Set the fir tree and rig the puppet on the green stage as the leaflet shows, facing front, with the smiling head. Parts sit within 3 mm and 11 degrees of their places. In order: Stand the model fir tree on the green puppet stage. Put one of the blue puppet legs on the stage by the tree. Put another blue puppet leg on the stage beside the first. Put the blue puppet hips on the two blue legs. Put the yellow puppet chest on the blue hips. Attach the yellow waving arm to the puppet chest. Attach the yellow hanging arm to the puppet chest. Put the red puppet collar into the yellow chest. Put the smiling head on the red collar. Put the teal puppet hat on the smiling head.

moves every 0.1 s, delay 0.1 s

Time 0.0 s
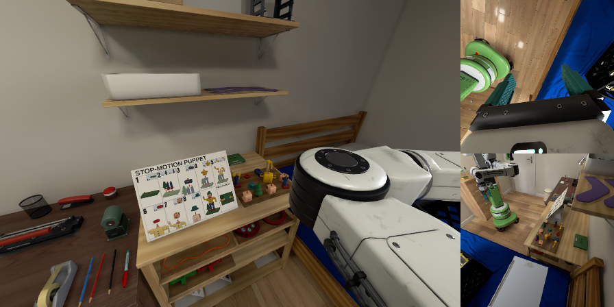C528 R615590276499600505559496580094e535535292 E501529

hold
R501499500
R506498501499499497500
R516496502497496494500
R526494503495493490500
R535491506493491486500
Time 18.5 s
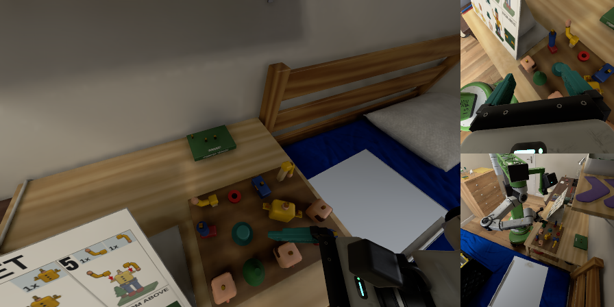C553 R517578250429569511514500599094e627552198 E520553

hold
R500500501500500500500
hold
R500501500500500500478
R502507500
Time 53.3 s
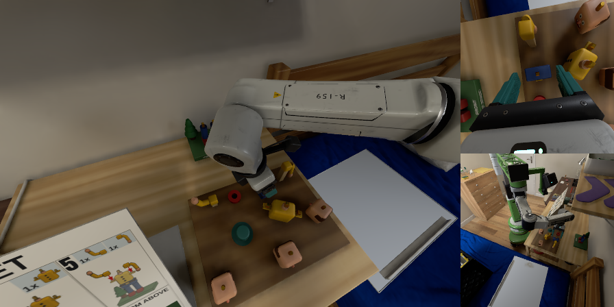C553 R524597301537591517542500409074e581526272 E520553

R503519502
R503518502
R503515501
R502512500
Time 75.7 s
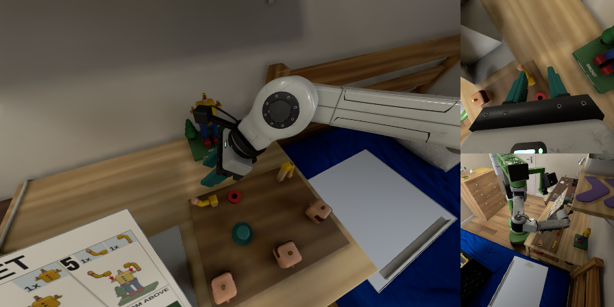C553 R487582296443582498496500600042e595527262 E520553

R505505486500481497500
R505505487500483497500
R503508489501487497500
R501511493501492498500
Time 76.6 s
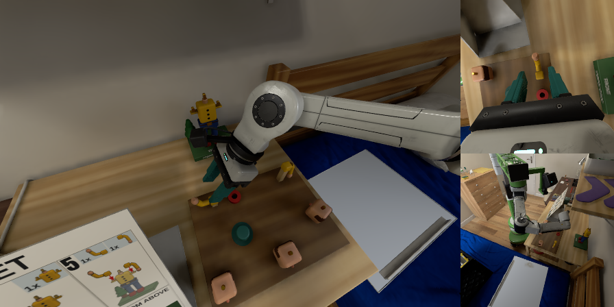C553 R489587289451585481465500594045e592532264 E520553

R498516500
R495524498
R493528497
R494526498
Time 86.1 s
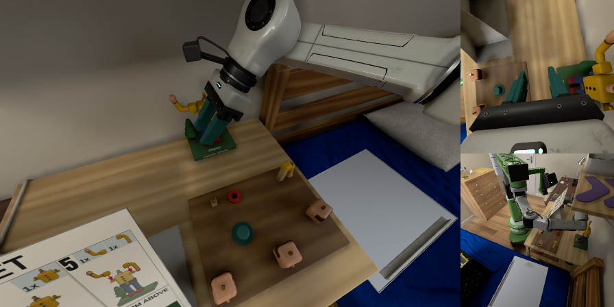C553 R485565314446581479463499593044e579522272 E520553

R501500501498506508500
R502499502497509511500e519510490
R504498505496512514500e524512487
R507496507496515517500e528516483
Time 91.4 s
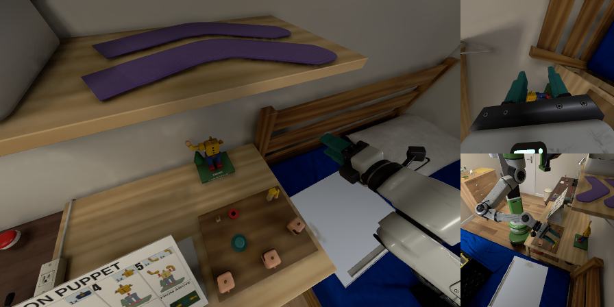C553 R569583323474535590557581485044e620570193 E520553

R500483500e499483500
R500488500e497487499
R500494500e498492499
hold
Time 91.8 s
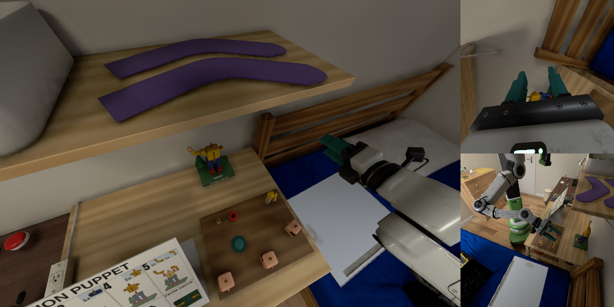C553 R569584323474535590557581485044e620571193 E520553

hold
hold
hold
hold
B499501501
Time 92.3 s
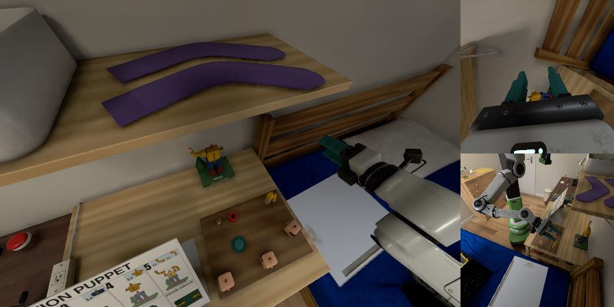C553 R569585323474535590557581485044e620571193 E520553

B495505510
B487512525
B479519539
B472524551
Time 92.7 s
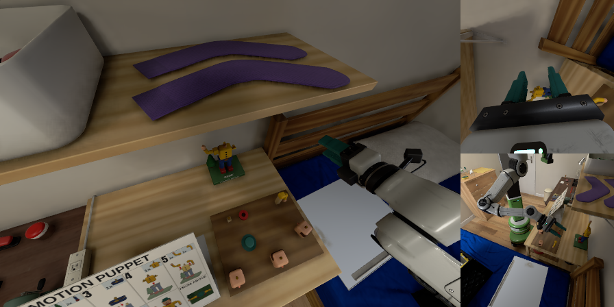C553 R569585323474535590556581485044e619571193 E520553

B468527559
B466529562
B466529561
B470527556
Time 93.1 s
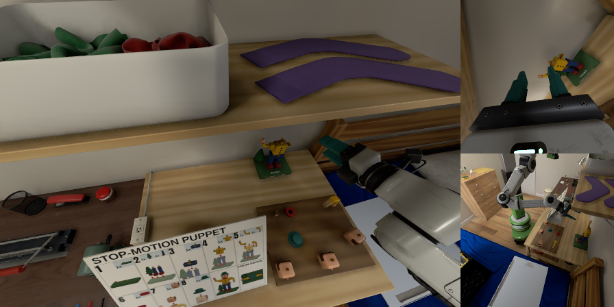C553 R569585323474535590557581485044e624571191 E520553

B476522546
B483515532
B491508516
hold
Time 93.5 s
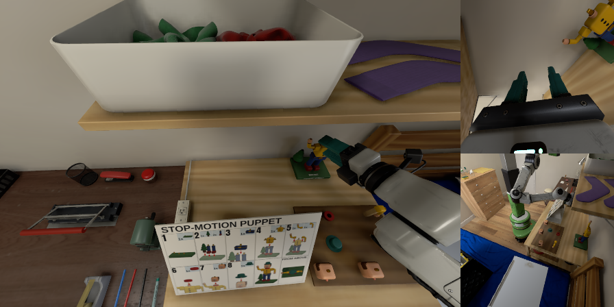C553 R569585323474535590557581485044e621571193 E520553

hold
hold
hold
hold
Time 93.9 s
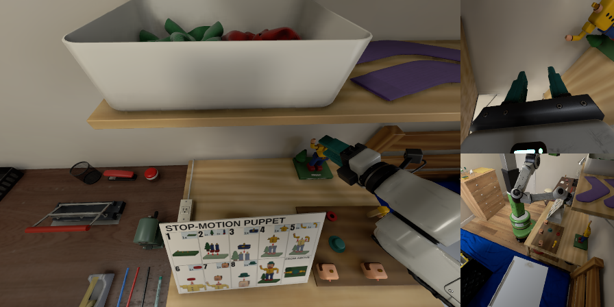C553 R569585323474535590557581485044e620571193 E520553

hold
hold
hold
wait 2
R502500501500501500500
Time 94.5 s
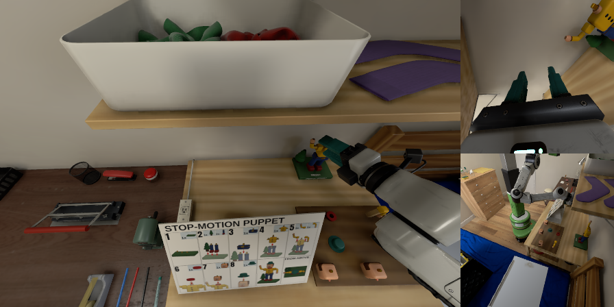C553 R569585323474535590557581485044e620571193 E520553

R510503504499503498500
R521507509497507496500e498504505
R534512514496512494500e495508508
R547516516494516492500e493511510
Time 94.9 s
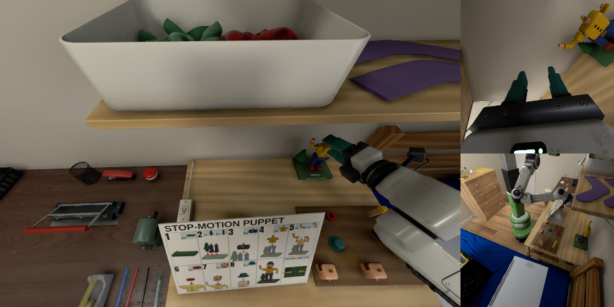C553 R575587325482538591558578479044e619571194 E520553

R558520515491519491500e492512512
R566524510488523491500e490515514
R572528503486525491500e488516515
R574532493484527492500e487517515
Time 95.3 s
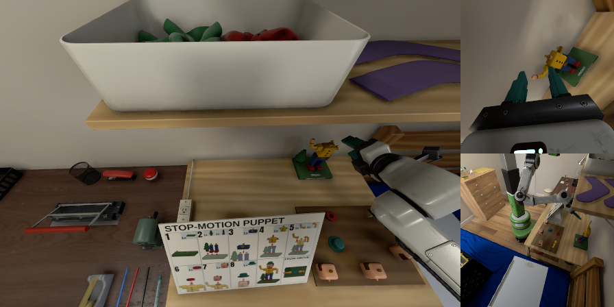C553 R601596331513551585557566451044e616576199 E520553

R572535483481528493500e486517516
R566537472479527495500e485517516
R557538463477526497500e484516515
R547537457476525499500e484515514
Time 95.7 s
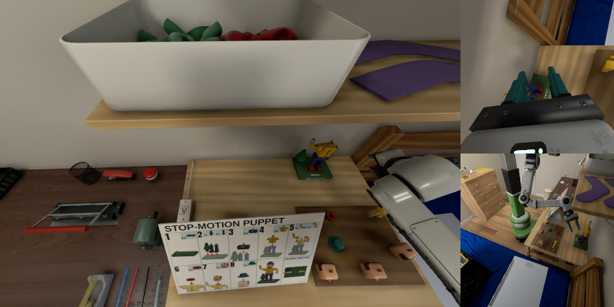C553 R630611322545569556537543418044e611583205 E520553

R535535455477522500500e485514513
R525531455479519501500e487512511
R516525459481516502500e489510509
R509519467485512502500e491507507
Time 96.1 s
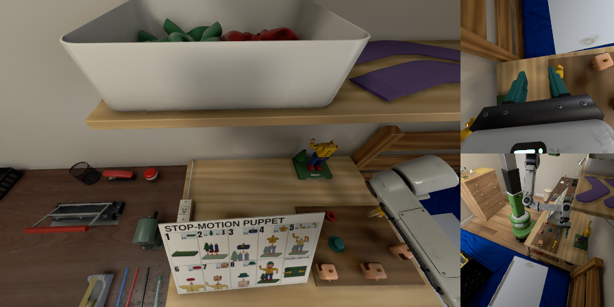C553 R643626304556581517509514401044e605589210 E520553

R504513476489509502500e494505505
R502507486494505501500e497502503
R500503494497502501500e498501502
hold
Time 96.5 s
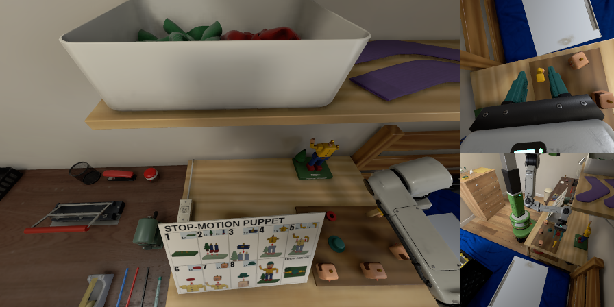C553 R645631295554584500498501400044e602591212 E520553

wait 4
R500499500
hold
hold
R500501500
R499511500
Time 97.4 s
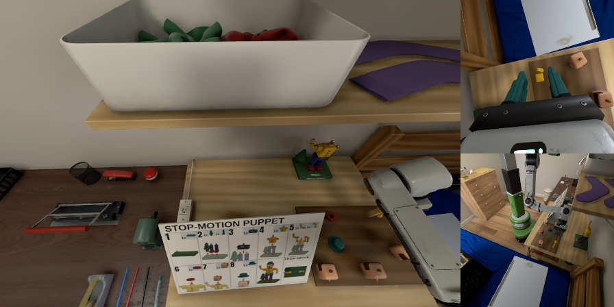C553 R645630295554584500498501400044e602592212 E520553

R499522500
R502530500
R506531500
R507526500501499500500
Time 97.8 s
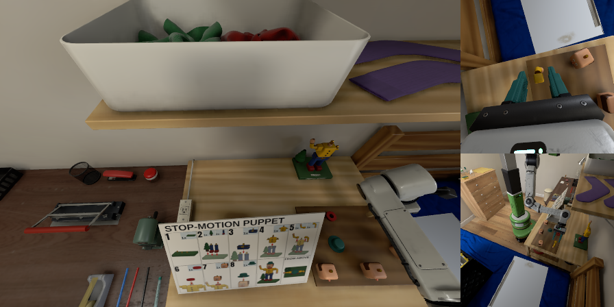C553 R646640295554584499498501400044e600593212 E520553

R505517500
R502508500
R500503500
hold
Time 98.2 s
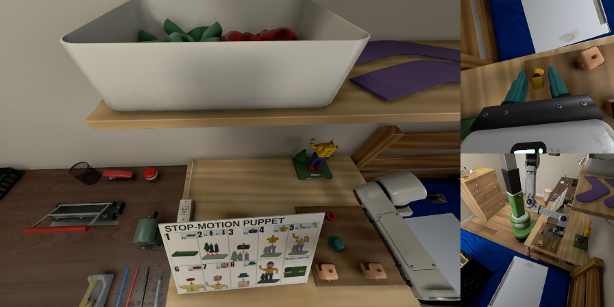C553 R647647295554584500499501400044e598595212 E520553

R500499500500500500469
R500499500
hold
hold
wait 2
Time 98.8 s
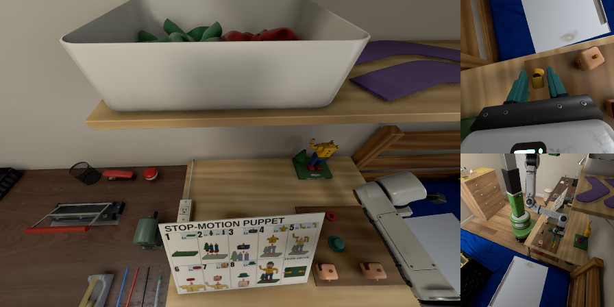C553 R647647295554584500499501400035e598595212 E520553

hold
hold
hold
hold
R500489500
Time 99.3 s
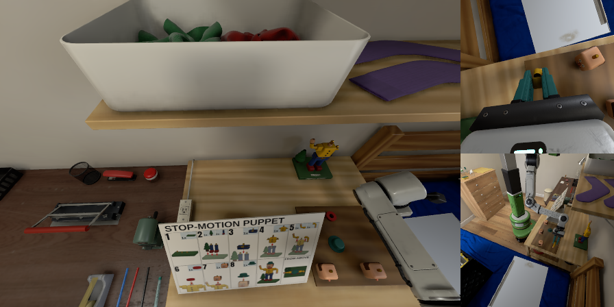C553 R647647295554584501499501400022e598595212 E520553

R500478500
R503468502
R506464508
R500470524500500499500
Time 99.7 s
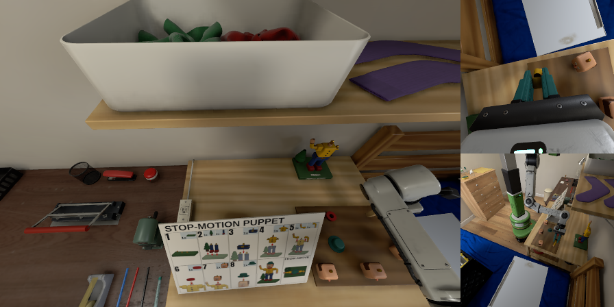C553 R648637296554584501499502400022e600593212 E520553

R492478539
R485484548499499498500
R484486550
R482487550500499499500
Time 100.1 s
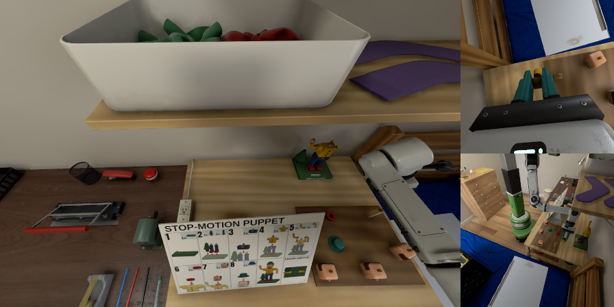C553 R645628312555583500499500400022e601585226 E520553

R482487549501498499500
R479486548501498498500
R475486546
R469485542500499499500e475476540
